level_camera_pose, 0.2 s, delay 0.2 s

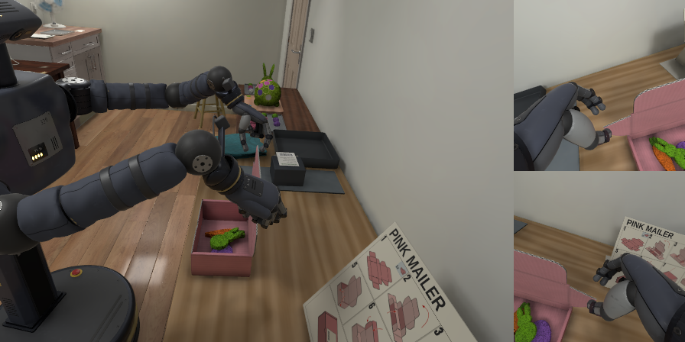R 37 407 531, 3 93 37, 100 0 -7, 34, tips 15 23 125, 24 71 126, 6 71 125, -10 40 66, -22 39 60. L 27 406 855, 5 93 -37, -99 0 -14, 33, tips 15 -23 125, 24 -71 125, 6 -71 125, -10 -40 66, -21 -39 60. Base. Camera 1428, 4 50 87, 100 -8 0
R509602383503593537600500493034t500500500i500500500m500500500r500500500l500500500 L507602464505593463401500486033t500500500i500500500m500500500r500500500l500500500 B500500500

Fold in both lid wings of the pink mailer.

R510611386503593537600500493034i500501500m500501501 L507610460505593463401500486033
